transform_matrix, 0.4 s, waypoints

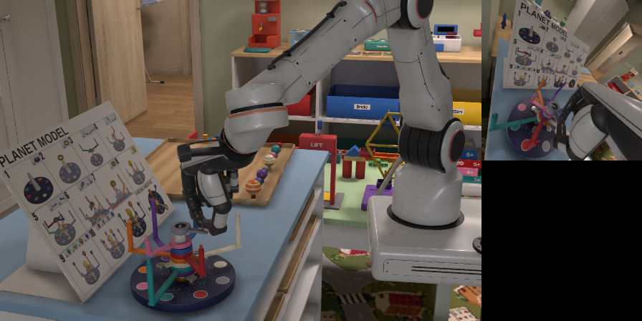R 494 363 120, 4 -4 -100, 62 -78 5, 0, tips 24 53 154, 26 77 156, 9 64 89, -15 60 80, -31 59 73. Base. Camera 268 1311 590, 16 -93 -33, -99 -16 -2
matrix: 0.781 0.623 0.039 0.494 0.624 -0.780 -0.036 0.363 0.008 0.053 -0.999 0.120; gripper: 0.000; thumb: 0.024 0.053 0.154; index: 0.026 0.077 0.156; middle: 0.009 0.064 0.089; ring: -0.015 0.060 0.080; little: -0.031 0.059 0.073
base: 0.000 0.000 0.000

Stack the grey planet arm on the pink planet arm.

matrix: 0.777 0.628 0.037 0.494 0.629 -0.776 -0.038 0.363 0.005 0.053 -0.999 0.099; thumb: 0.026 0.061 0.150; index: 0.028 0.069 0.152; middle: 0.009 0.063 0.090; ring: -0.015 0.061 0.079; little: -0.030 0.059 0.073
